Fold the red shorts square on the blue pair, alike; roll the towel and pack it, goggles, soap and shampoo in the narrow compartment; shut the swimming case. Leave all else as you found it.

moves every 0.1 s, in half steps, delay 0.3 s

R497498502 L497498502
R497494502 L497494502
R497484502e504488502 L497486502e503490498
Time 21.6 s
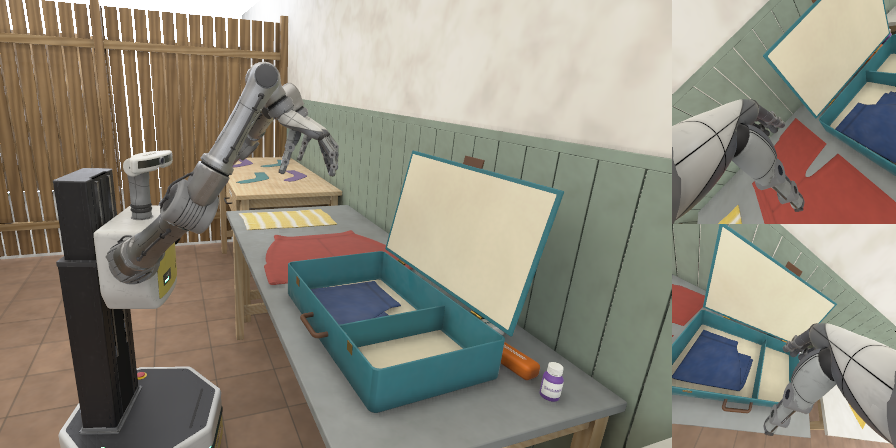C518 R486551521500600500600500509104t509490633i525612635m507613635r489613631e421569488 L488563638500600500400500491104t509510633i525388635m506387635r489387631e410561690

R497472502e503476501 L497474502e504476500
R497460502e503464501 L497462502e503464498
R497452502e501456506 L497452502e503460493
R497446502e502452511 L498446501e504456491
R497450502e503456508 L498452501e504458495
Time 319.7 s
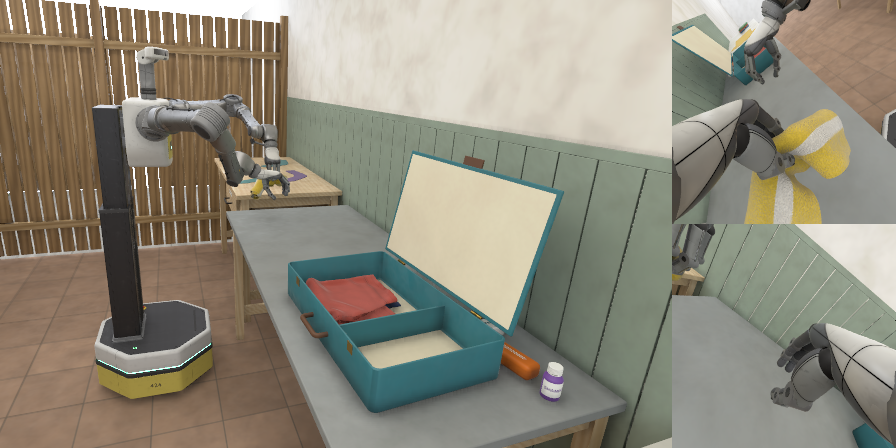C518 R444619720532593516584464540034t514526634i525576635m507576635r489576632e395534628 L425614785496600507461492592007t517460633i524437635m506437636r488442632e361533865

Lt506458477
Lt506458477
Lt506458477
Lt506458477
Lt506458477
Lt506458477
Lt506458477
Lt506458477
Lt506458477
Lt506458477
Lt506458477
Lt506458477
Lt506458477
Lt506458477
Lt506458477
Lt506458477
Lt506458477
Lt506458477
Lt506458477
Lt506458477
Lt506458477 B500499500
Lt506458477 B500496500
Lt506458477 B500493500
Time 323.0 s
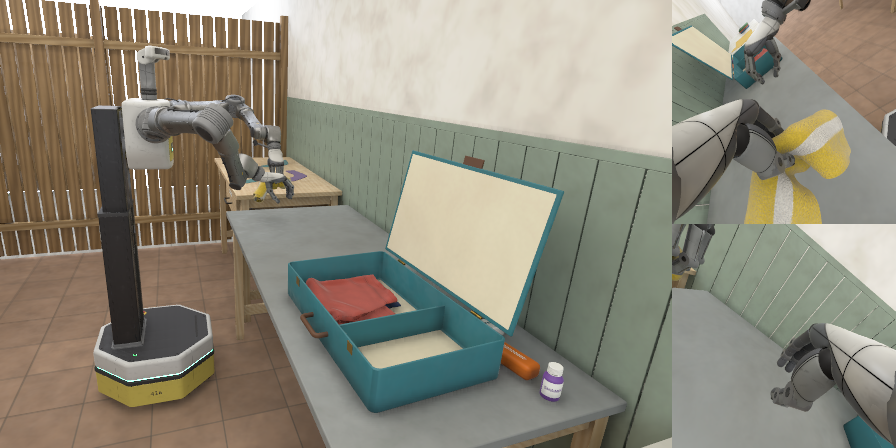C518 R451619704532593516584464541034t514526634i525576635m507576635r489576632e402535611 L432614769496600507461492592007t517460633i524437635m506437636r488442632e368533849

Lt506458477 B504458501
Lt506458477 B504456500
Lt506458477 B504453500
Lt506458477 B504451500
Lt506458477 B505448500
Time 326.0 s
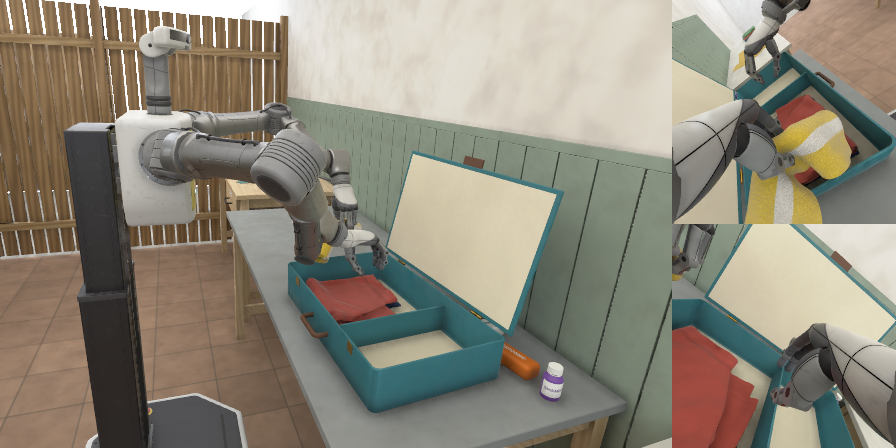C518 R533619521532593516584464541034t514526634i525576635m507576635r489576632e484534428 L513614586496600508461491592007t517460633i524437635m506437636r488442632e449533665

Lt506458477 B505438501
Lt506458477 B505439501
Lt506458477 B505440500
Lt506458477 B505442500
Lt506458477 B505445500
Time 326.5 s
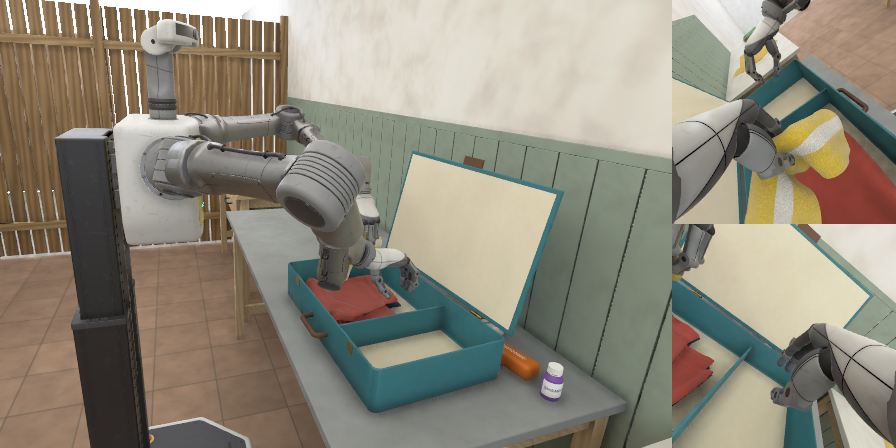C518 R547619489532593516584464541034t514526634i525576635m507576635r489576632e499534396 L528614554496600508460491591007t517460633i524437635m506437636r488442632e463533633

Lt506458477 B505447500
Lt506458477 B504449500
Lt506458477 B504452500
Lt506458477 B504454500
Lt506458477 B504457500
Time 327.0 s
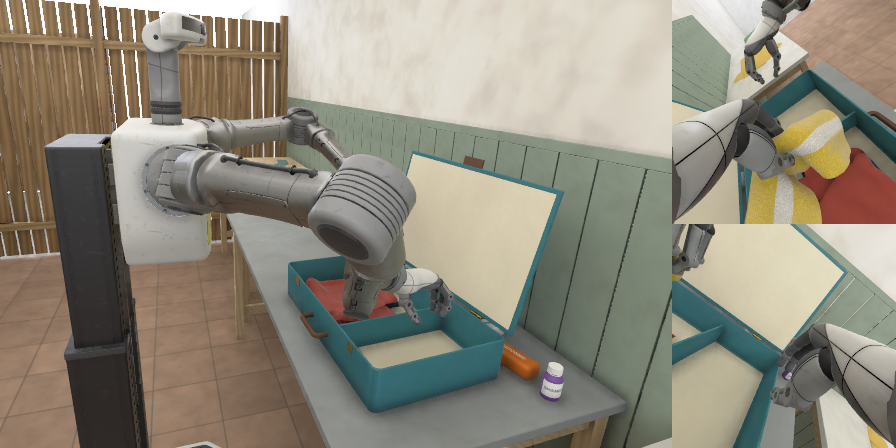C518 R560619459532593516584464541034t514526634i525576635m507576635r489576632e511534369 L541614524496600507461491591007t517460633i524437635m506437636r488442632e476533606

Lt506458477 B504460500
Lt506458477 B503462500
Lt506458477 B503465500
Lt506458477 B503468500
Lt506458477 B503471500
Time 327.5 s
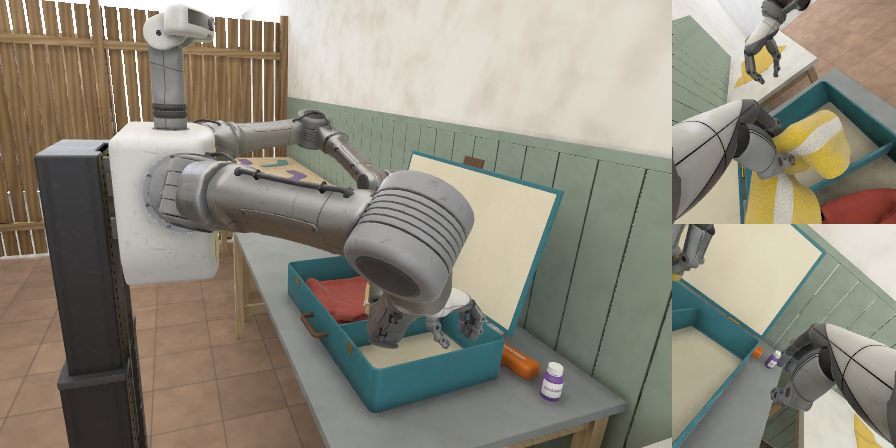C518 R569619440532593516584464541034t514526634i525576635m507576635r489576632e521534347 L550614505496600508461491591007t517460633i524437635m506437636r488442632e485533584

Lt506458477 B502475501
Lt506458477 B502478501
Lt506458477 B502481500
Lt506458477 B501484500
Lt506458477 B501488500
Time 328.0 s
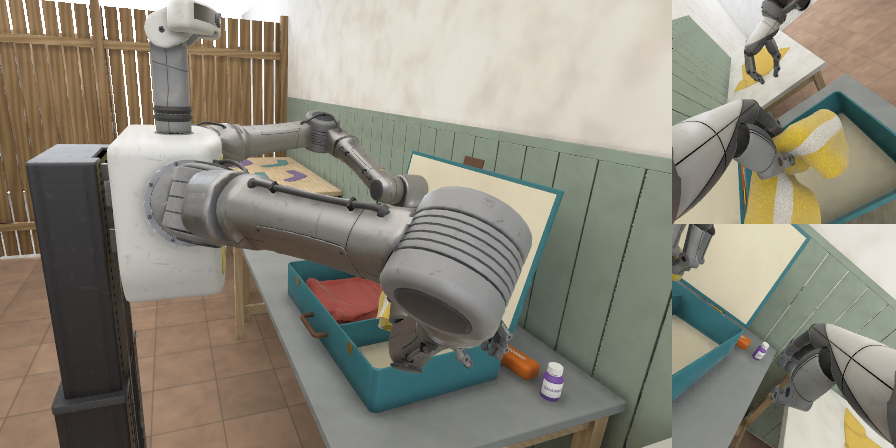C518 R575619426532593516584464541034t514526634i525576635m507576635r489576632e528534334 L556614491496600508460491591007t517460633i524437635m506437636r488442632e491533571

Lt506458477 B501491500
Lt506458477 B500494500
Lt506458477
Lt506458477
Lt506458477
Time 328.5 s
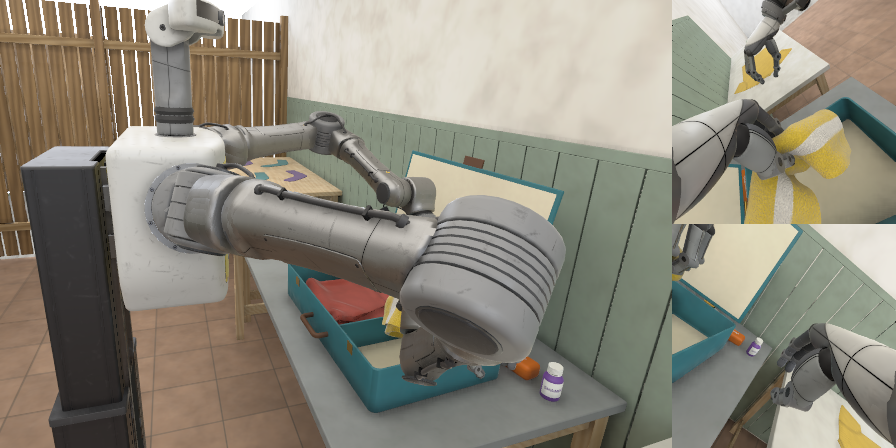C518 R578619421532593516584464541034t514526634i525576635m507576635r489576632e530534328 L559614485496600508460491591007t517460633i524437635m506437636r488442632e494533565

Lt506458477
Lt506458477
Lt506458477
Lt506458477
Lt506458477
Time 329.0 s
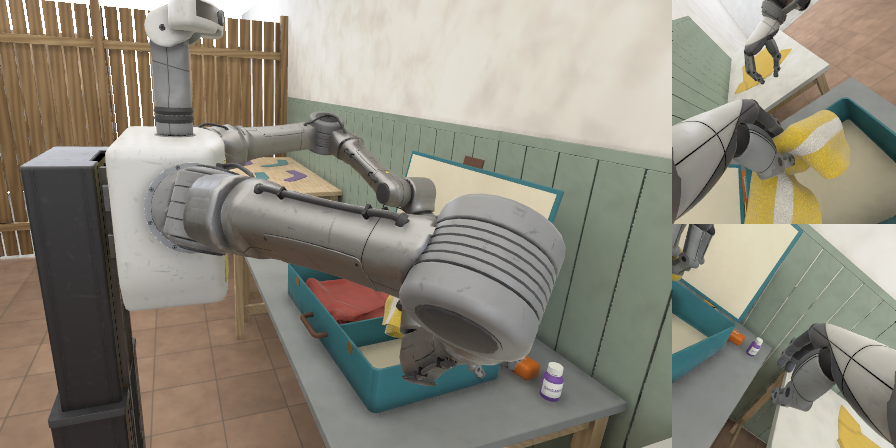C518 R578619421532593516584464541034t514526634i525576635m507576635r489576632e530534328 L558614485496600507460492591007t517460633i524437635m506437636r488442632e494533565

Lt506458477
Lt506458477
Lt506458477
Lt506458477
Lt506458477
Lt506458477
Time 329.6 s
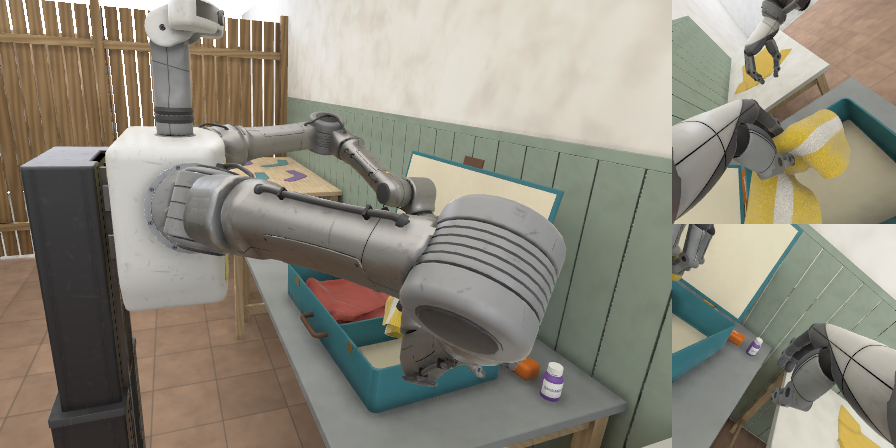C518 R578619421532593516584464541034t514526634i525576635m507576635r489576632e530534328 L558614485496600507460492591007t517460633i524437635m506437636r488442632e494533565

Lt506458477
Lt506458477
L497498499499504498500t506458477
L497498499496508498500t506458477
L497500499493512497500t506458477
L499502498492516495500t506458477
L499506498491518494500t506458477
L498508497490520492500t506459477
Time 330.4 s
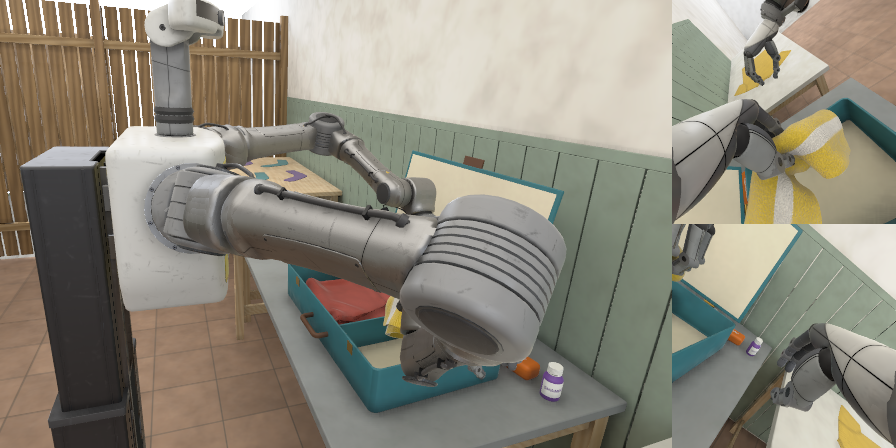C518 R578619421532593516584464541034t514526634i525576635m507576635r489576632e530534328 L559614485497600506463494593007t517460633i524437636m506437636r488442632e493535565

L499512498489522493500t506459477
L501516497489522493500t506459477
L500518496489522493500t506459477
L500518496489522493500t506459477
L501520497490520492500t506459477
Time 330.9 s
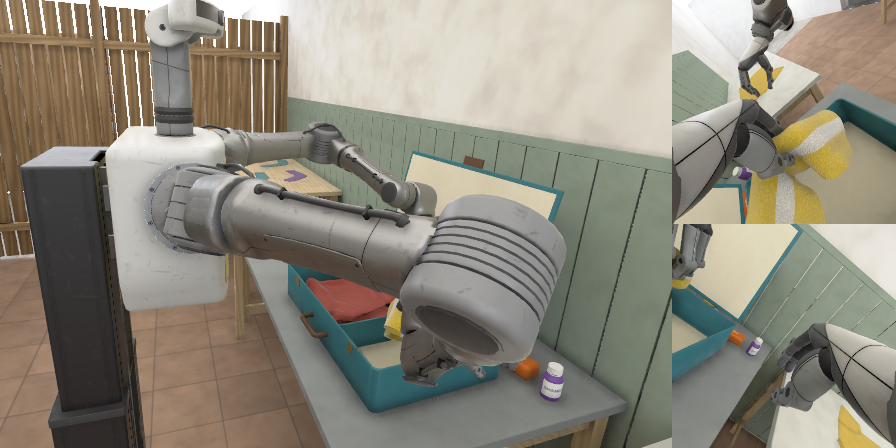C518 R578619421532593516584464541034t514526634i525576635m507576635r489576632e530534328 L560617484504600496479504598007t517460633i524437636m506437636r488442633e492544567

L499522498490520492500t506459477
L498528497487518491500t506459478
L498536497485512491500t506459478e496554493
L499546498485510491500t506459477
L499552498486512490500t505459477
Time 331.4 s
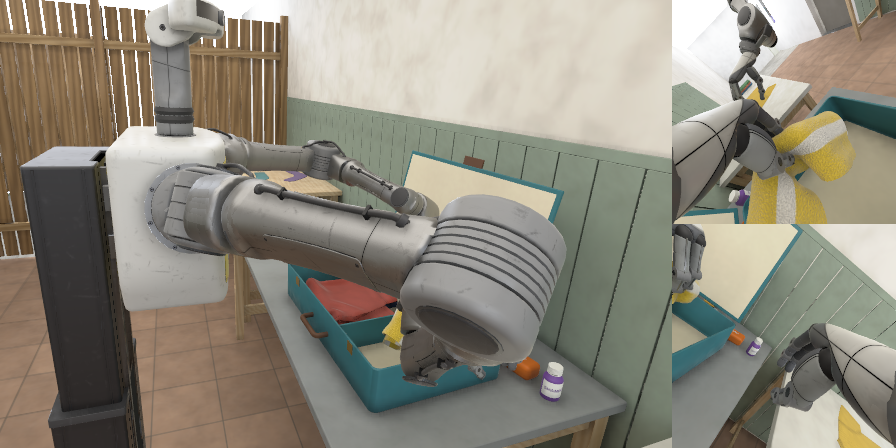C518 R578619421532593516584464541034t514526634i525576635m507576635r489576632e530534328 L561624482510598484500516599007t517459633i525436636m505436637r488442633e491557567

L501552497486510490500t505460477i496529486
L499548498487508491500t505460477
L498538497491506494500t505460477
L497524499494504494500t505460477
L497510499t505460478
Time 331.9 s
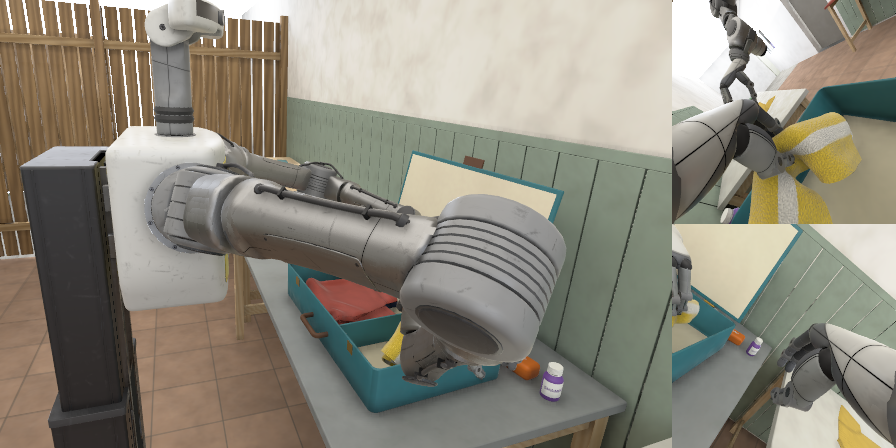C518 R578619421532593516584464541034t514526634i525576635m507576635r489576632e530534328 L561636481515594471508528596007t517459633i524436636m505436637r488442633e488573564

Lt505460478
Lt505460478
L497498502t505460478
Lt505460478
Lt505460478
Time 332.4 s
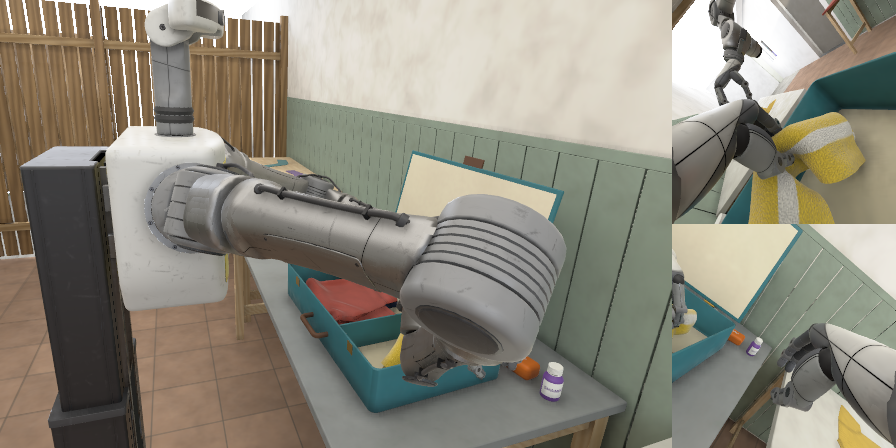C518 R578619421532593516584464541034t514526634i525576635m507576635r489576632e530534328 L562641480517593467511531594007t517458633i524435636m505436637r488442633e487577563

Lt505460478
Lt505460478
Lt505460478
Lt505460478
Lt505460478
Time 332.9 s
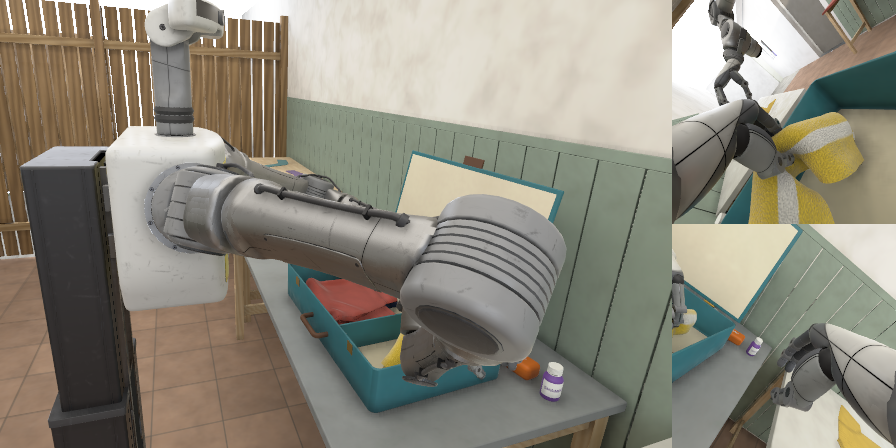C518 R578619421532593516584464541034t514526634i525576635m507576635r489576632e530534328 L562641480517593467511531594007t517458633i524435636m505436637r488442633e487577563

L498504501t505460478
L498510501499504498500t505460478e505508490
L498518504t505460478e505508490
L499522506t505460478e501518487
L498526508499502498500t505460478e499524487
L498528508t505460478e499522487
L497530511502504499500t505460478e502518485
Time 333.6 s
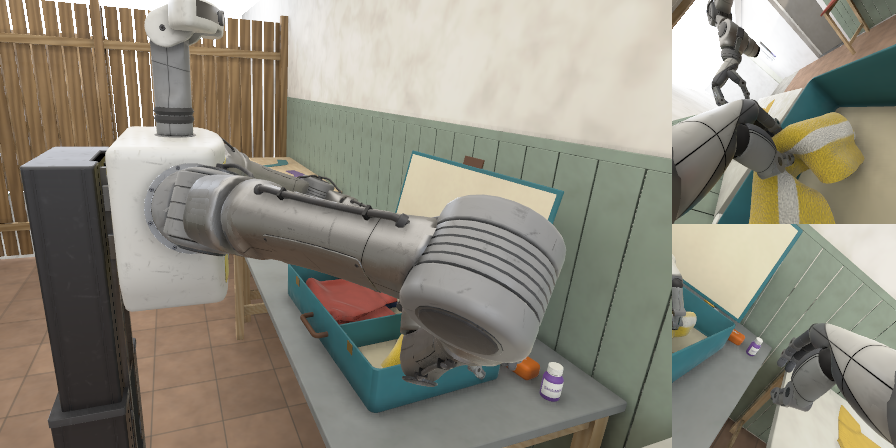C518 R578619421532593516584464541034t514526634i525576635m507576635r489576632e530534328 L562645481517593467512531594007t517458633i524435636m505436637r488442633e487579562

L496530512504504500500t505460478e505512485
L496528517508504502500t505460478
L496526519513506501500t505460478
L497522521515506502500t505460477
L495520522517506504500t505460477
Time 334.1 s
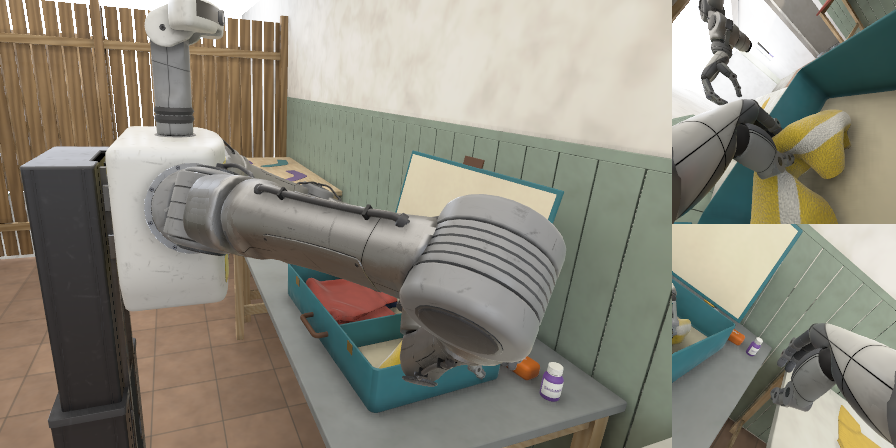C518 R578619421532593516584464541034t514526634i525576635m507576635r489576632e530534328 L562654484516594469514528595007t517458633i524435636m505436637r488442633e488583559

L493516523517506504500t505460477
L492512521518506505500t505460477
L494510520519506507500t505460477
L493510519519506507500t505459477
L493508519520504506500t506459477
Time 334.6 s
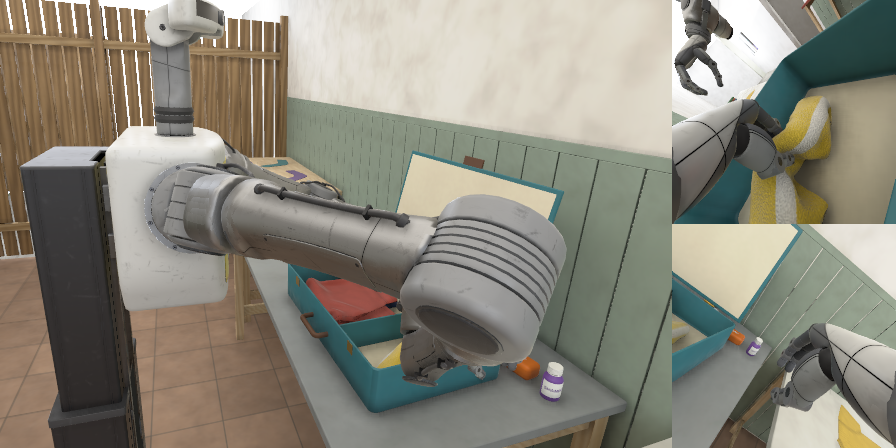C518 R578619421532593516584464541034t514526634i525576635m507576635r489576632e530534328 L561660490512598482517516597007t517459633i524436636m505437637r488443632e491580557

L493506519520504506500t506459477r500503499
L493506519519504507500t506459477e523480481
L493504519519504507500t506459477
L492504517519506507500t506459477
L492504517516506507500t506458477
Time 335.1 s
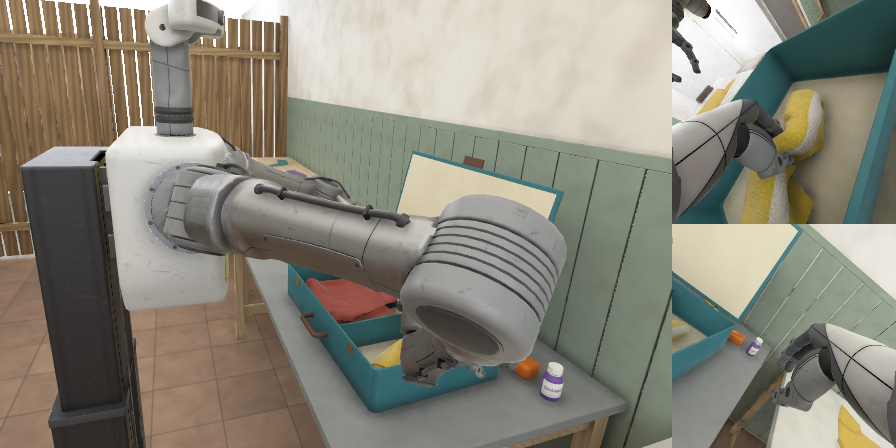C518 R578619421532593516584464541034t514526634i525576635m507576635r489576632e530534328 L560662496505600499520501598007t517460633i524436636m505437636r488443632e495575555

L494502513512504504500t506458477
L495500508508502502500t506458477
Lt506458476
L497500502t506458476i497528487
Lt506458476
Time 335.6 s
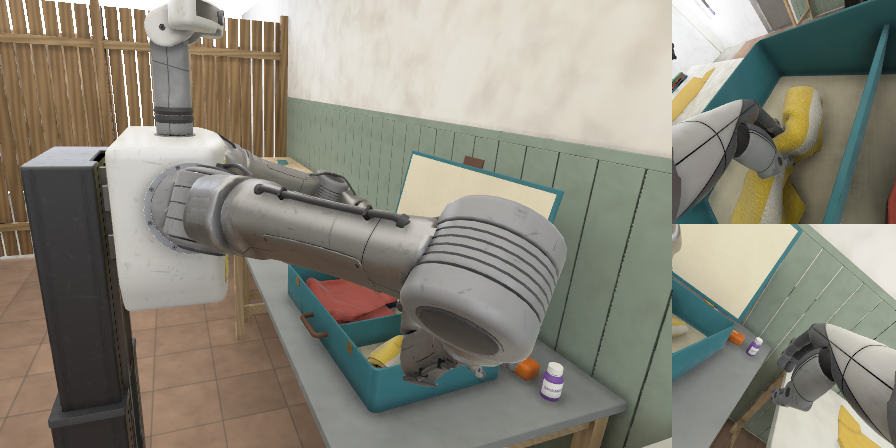C518 R578619421532593516584464541034t514526634i525576635m507576635r489576632e530534328 L558663500499599512523488597007t517460634i523437636m505438636r488444632e498572552

Lt506458476
Lt506458476
L496500500503500501500t506458476
L495500503503498501500t506458476
L494502506503494501500t506458476
L493502507506488501500t506458476
L493500507507484500500t506457476
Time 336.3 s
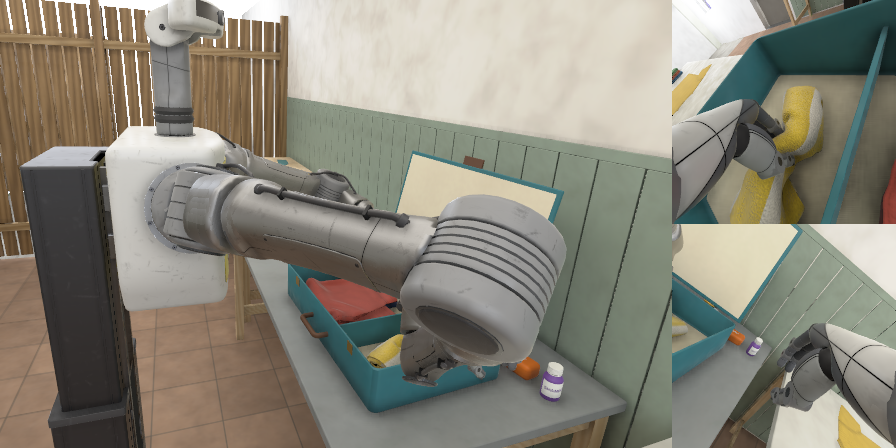C518 R578619421532593516584464541034t514526634i525576635m507576635r489576632e530534328 L558663500499599514521487597007t517460634i524437636m505438636r488444632e498572553

L492500510509482499500t506457476
L490500511510480501500t506457476
L490502511510478501500t506457476
L493502511509478499500t506457476e501486506
L493500511509478499500t506456476r501508496
